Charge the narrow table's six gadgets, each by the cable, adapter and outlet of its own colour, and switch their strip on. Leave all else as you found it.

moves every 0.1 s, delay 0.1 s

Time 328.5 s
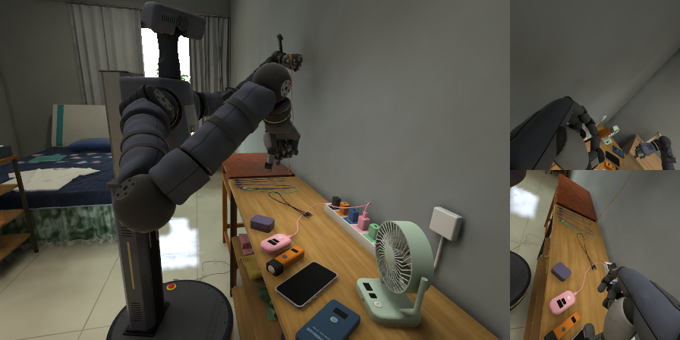C516 R513541404500600500535500594035t515513611i515581612m507544575r490540566l479539559e456542348 L542459566473531409404501528000t518464606i519449607m507456568r490458560l478460555e475500605

hold
hold
hold
hold
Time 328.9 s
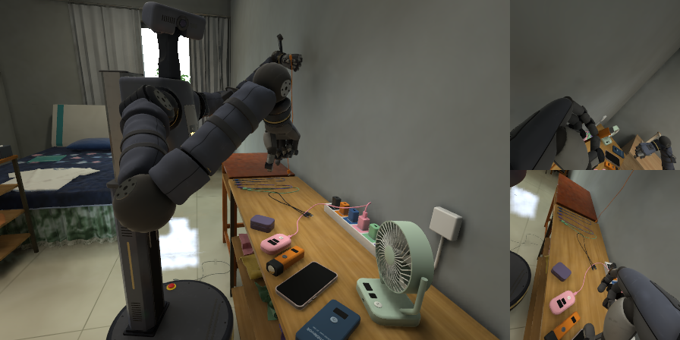C516 R513541404500600500535500594035t515513611i515581612m507544575r490540566l479539559e456542348 L542459566473531409404501528000t518464606i519449607m507456568r490458560l478460555e475500605

hold
hold
hold
hold
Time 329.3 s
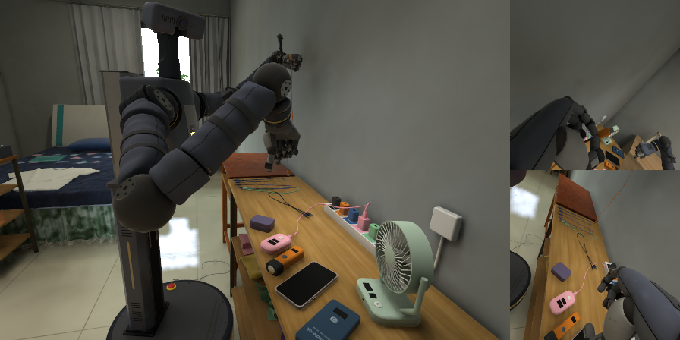C516 R513541404500600500535500594035t515513611i515581612m507544575r490540566l479539559e456542348 L542459566473531409404501528000t518464606i519449607m507456568r490458560l478460555e475500605

hold
hold
hold
hold
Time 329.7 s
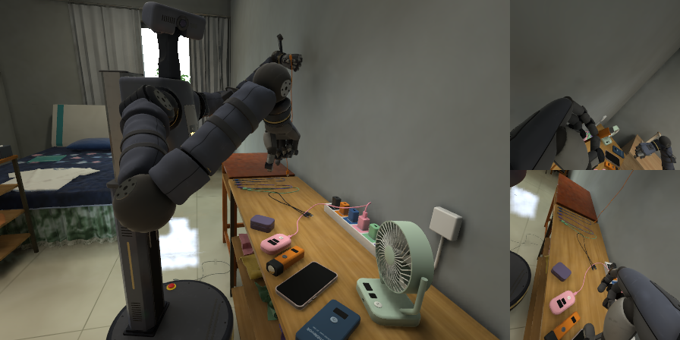C516 R513541404500600500535500594035t515513611i515581612m507544575r490540566l479539559e456542348 L542459566473531409404501528000t518464606i519449607m507456568r490458560l478460555e475500605

L490502489500499500500
L480504478501497500500
L474505471501497499500
L472505469501497499500m500500499
